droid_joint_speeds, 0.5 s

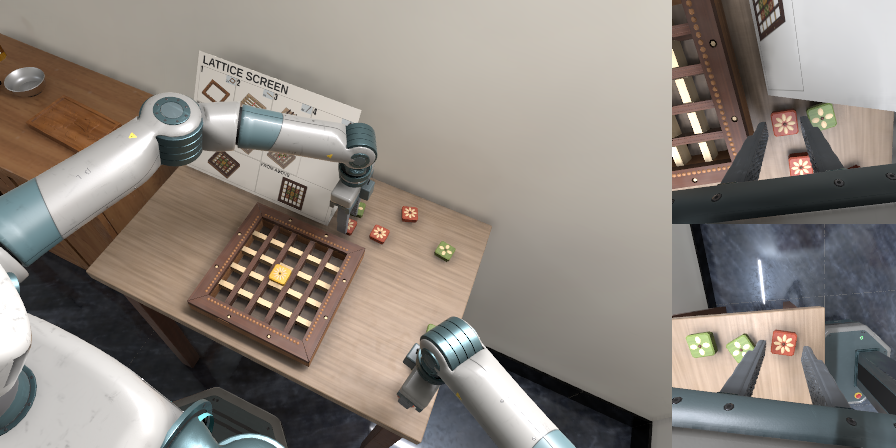R joints 72 84 -87 140 -103 82 -20, 358 -404 58, 0 0 -100, -97 24 0, 53. L joints 88 -7 -103 57 -85 78 -28, 668 -127 44, 0 0 -100, 100 -3 0, 48. Torso joints 701. Base. Camera 98 -303 940, 51 18 -84, 41 -91 5

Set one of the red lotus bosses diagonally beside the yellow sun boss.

[0.00, 0.00, 0.00, 0.00, 0.00, 0.00, 0.00, 0.59, -0.03, -0.01, -0.01, -0.02, -0.01, -0.02, 0.00, 0.62, 0.000, 0.000, 0.000, 0.000]
